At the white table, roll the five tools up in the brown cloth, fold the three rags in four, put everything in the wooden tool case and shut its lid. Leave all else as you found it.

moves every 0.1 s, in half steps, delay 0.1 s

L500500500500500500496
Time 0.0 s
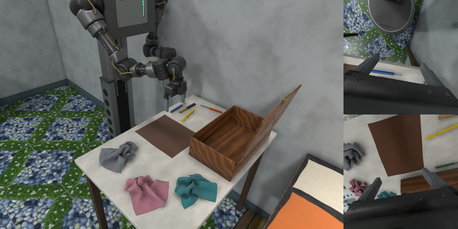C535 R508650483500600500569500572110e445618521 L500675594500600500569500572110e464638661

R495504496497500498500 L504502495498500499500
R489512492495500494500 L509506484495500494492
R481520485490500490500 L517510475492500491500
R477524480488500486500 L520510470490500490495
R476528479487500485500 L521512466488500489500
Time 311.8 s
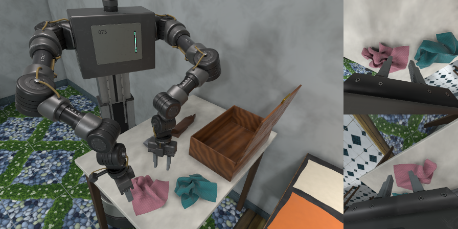C535 R465681373516599503452505588044e401583388 L495681407499599484597497475044e537580451

R536564509504508508500 L508566486505476504500
R527558508504506505500 L504558491503482502500
R514550505 L501550496502490501500
R504542501 L500540500e483524499
R498536499 L500536500
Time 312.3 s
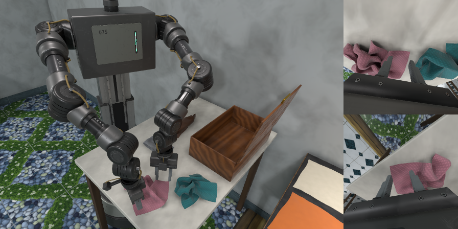C535 R472696375511599506456500590046e419595398 L497696404499599488600500491044e530593451

R500532500 L500530500
R500526500 L500528500
R502520501 L500520500
L500512500
L500504500
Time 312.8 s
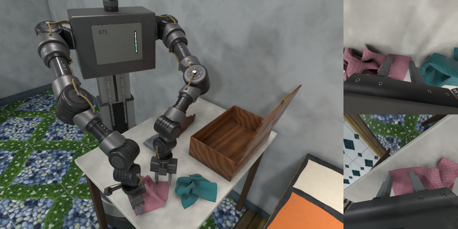C535 R472702375511599506456500590046e421600401 L497702404499599488600500490044e528597452

R498500499
hold
R500500500
L500500500
R502504501 L500502500
R500506500 L498504499
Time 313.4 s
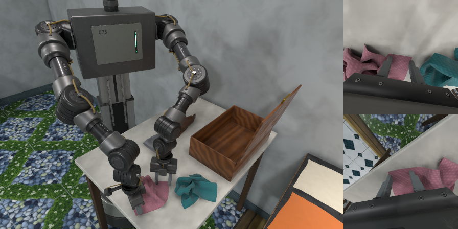C535 R472702375511599505456500590046e421600401 L497702404499599488600500491044e528597452

R500508500 L498506499
R500508500500500500494 L500508500500498500496
L500506500
hold
R500506500
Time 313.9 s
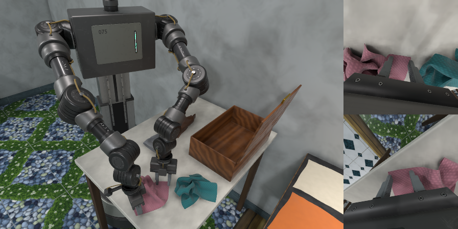C535 R472703375511599505456500590040e422600402 L496703404499599488600500491040e528598452

hold
L500508500
R500506500500500500495 L500506500500500500495
hold
hold
R500508500
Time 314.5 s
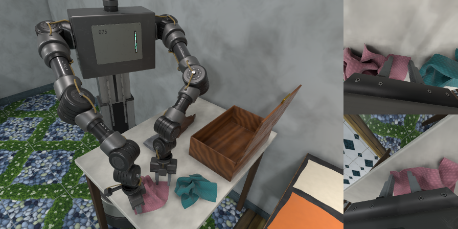C535 R472703375511599505456500590035e422600402 L496703404499599488600500491036e528598452

hold
R500506500
R500506500500500500495 L501508498500500500495
hold
L500506500
hold
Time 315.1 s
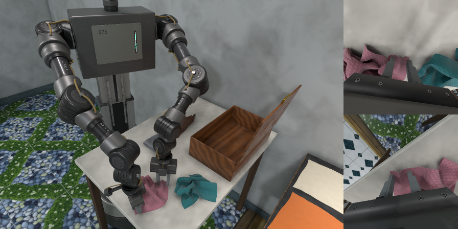C535 R472703375511599505456500590032e422600402 L496703404499599488600500491031e528598452

hold
hold
R500508500500500500496 L500508500500500500495
hold
R500506500 L500506500
hold
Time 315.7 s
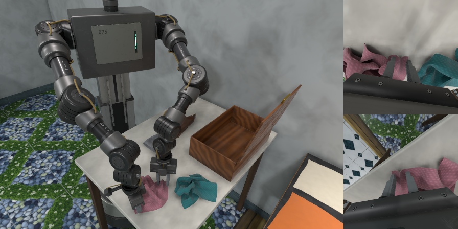C535 R472703375511599505456500590027e422600402 L496703404499599487600500491026e528598452

R500506500500500500495 L503508500501500498495
hold
L502506501
hold
R500508500500500500495 L503506500500500500496
